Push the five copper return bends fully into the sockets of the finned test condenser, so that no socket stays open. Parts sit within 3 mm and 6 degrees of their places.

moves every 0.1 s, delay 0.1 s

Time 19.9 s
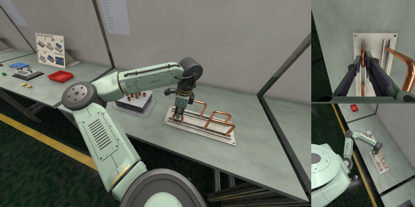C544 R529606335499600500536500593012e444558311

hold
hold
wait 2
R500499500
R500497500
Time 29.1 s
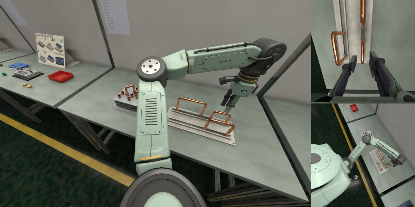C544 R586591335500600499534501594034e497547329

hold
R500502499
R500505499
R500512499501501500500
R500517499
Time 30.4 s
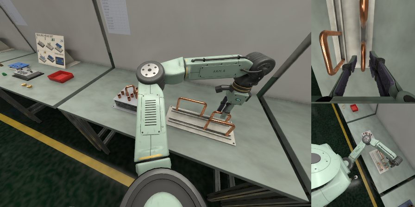C544 R585601335500600500535500594034e496551330

hold
hold
hold
hold
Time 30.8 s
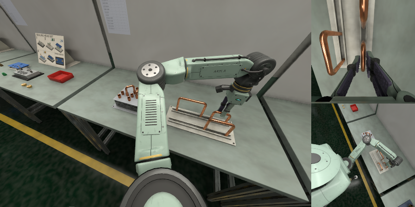C544 R585601335499600500535500594012e496550330

hold
hold
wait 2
R500499500
R500497500
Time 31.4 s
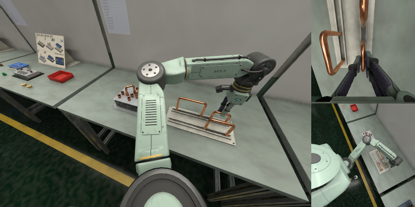C544 R585601335499600500535500594011e496550330

R500491500
R500484500
R501474500
R500464500e504484494
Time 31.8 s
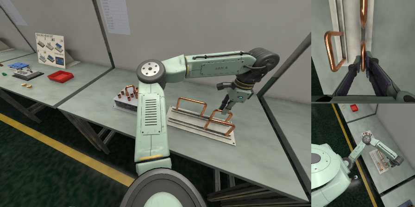C544 R585595335500600500535500594011e497548329

R499456500e504478491
R497450500e504477490
R493452502e501479490
R486458504500499500500e495483491
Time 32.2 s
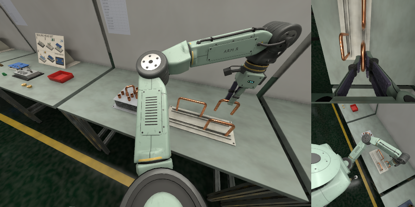C544 R584575335500600500536500593011e498539325

R475469507500497500500e483488492
R465477510500496500500e473493493
R456488512500496500500e464499494
R450494514500495501500e459502493
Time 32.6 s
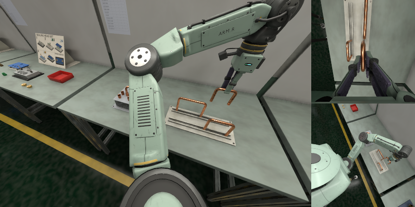C544 R570565339500600501531499595011e487536322

R447497515499495501500e457504491
R445498515499494500500e457506489
R446499515499494500500e459507488
R444499515500494501500e460507486
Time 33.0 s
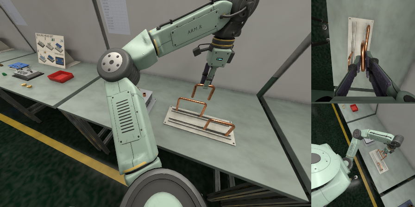C544 R548564345501600500523500597011e469539318

R446499515500495501500e464507485
R446499515500495501500e466508484
R445499515500495501500e469508484
R445498515500494501500e470507482
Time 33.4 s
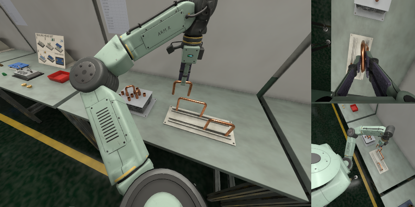C544 R525564352500600500516500599011e454542312

R445499515500494500500e472495474
R446498515500495500500e475493474
R444498515500495501500e478499478
R445499515500494501500e482505484
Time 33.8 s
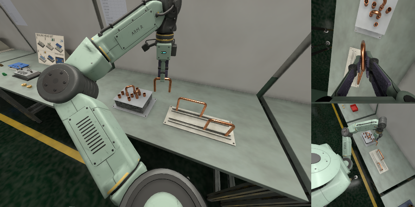C544 R502563358500600500508500600011e443542302

R446500515500494501500e484504485
R445498515500494500500e486501485
R445498515500495500500e489498485
R447499515500495501500e493498489
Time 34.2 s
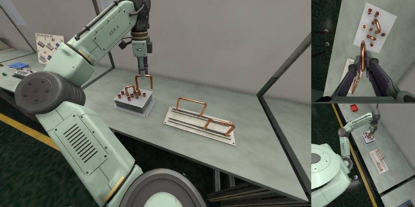C544 R479563364501600499499501600011e437543296

R450502514500495501500e494499491
R452505513501495501500e494501493
R461512511501496501500e493506495
R470518509501497501500e492510497
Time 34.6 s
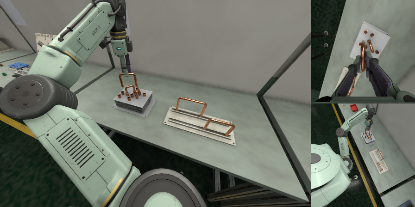C544 R459565370500600499493501600011e435544293

R482524506500498501500e492512497
R490525503500499500500e492512497
R497520501e494508496
R499515500e496502495
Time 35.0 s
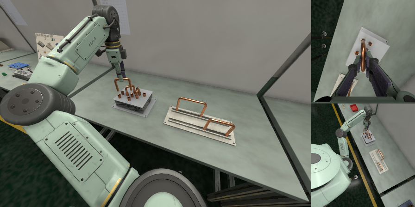C544 R454575371500600499491501600011e431548291

R500508500e498497495
R500504500e500494496
hold
R500500500
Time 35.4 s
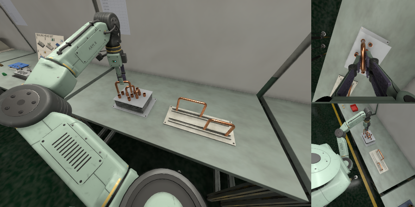C544 R454577371500600499491501600011e431547290

hold
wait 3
R500501500
R500502500
R500506500
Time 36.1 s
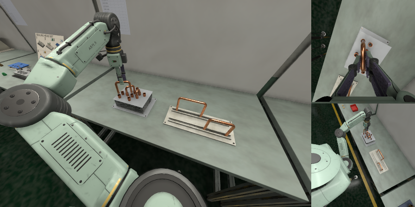C544 R454578371500600499491501600011e431547290

R499509499500499501500
R499511499
R500511500
R500511500
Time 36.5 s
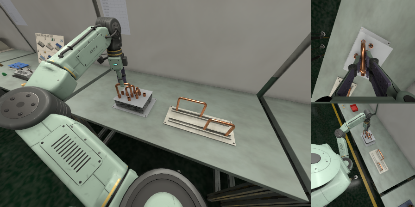C544 R454582371499600499490501599011e430549289

R500510500
R500506500
R500503500
hold
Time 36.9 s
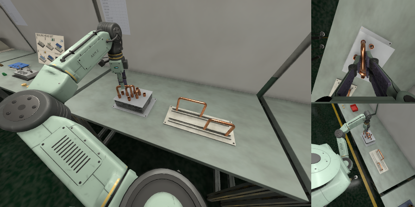C544 R453584371499600500490500599011e429550289

hold
R500502500
R500501500500500500522
hold
R500500500
hold
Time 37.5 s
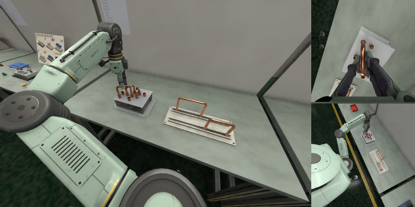C544 R453584371499600500490500599021e429551289

hold
hold
hold
R500499500
R500497500
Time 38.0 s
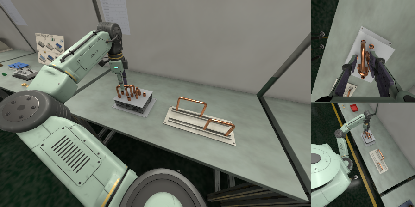C544 R453584371499600500490500599034e429550289

R501493500e502495500
R503488499e504491500
R507482497500501500500e505489500
R513480494500502500500e505489500
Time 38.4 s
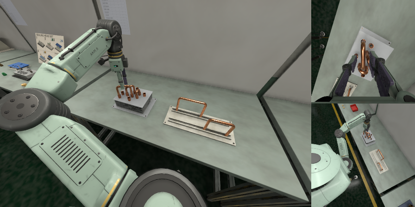C544 R454580371499600500490500600034e430547289

R523482490500503500500e504490500
R533487486500503499500e504490499
R542493482499504499500
R547498479499505500500
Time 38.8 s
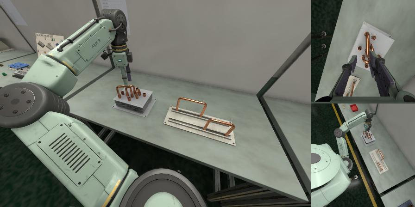C544 R465574366499600500494500600034e432544289

R551501478500506500500e504496503
R551503478500506499500e505494503
R553503477499506499500e507494506
R553504477499506499500e510494510
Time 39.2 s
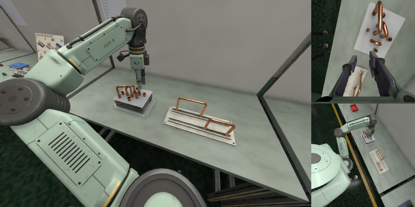C544 R486574357499600500502500600034e434541290

R552504477500506499500e512494512
R553503477500506499500e514494514
R553503477500506499500e517493516
R552504478499505499500
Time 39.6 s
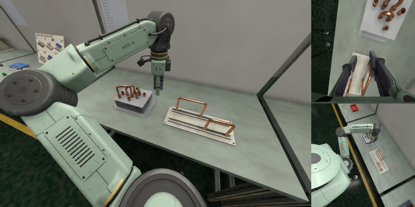C544 R508576347499600500511500599034e440538296

R553504477499506499500e522504528
R553503477500506499500e525505529
R552503478500506499500e528498524
R551503478500505499500e533500526
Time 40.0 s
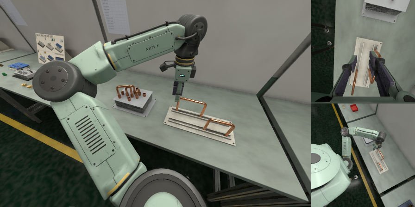C544 R530577337500600500519500598034e451538306

R551503478499505499500e536505530
R553504477499506499500
R552505478500506500500e543503526
R551505477500506500500e546507525
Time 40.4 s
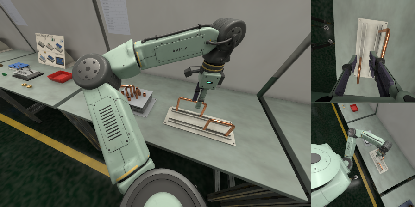C544 R551579328500600499527501596034e467539317

R547506480500505499500
R541508483500504499500
R531510486500503499500
R523512489500503499500
